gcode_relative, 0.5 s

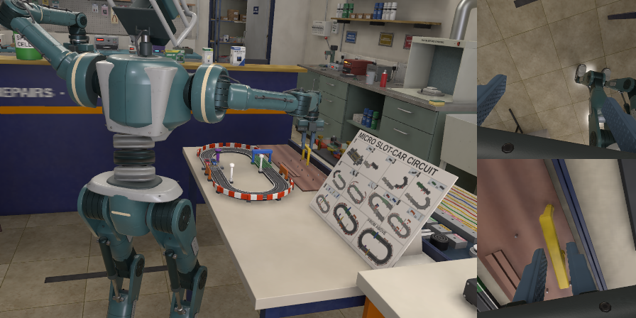R 551 -490 75, 0 0 -100, 36 -93 0, 24. L 326 445 320, 0 0 -100, 0 -100 0, 110. Base. Camera -1174 -607 581, 92 22 -33, 25 -96 6

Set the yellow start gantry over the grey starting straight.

T1 G91 G1 X-0.1 Y-0.8 Z-3.8 A0.0 B0.0 C0.5 S0.0
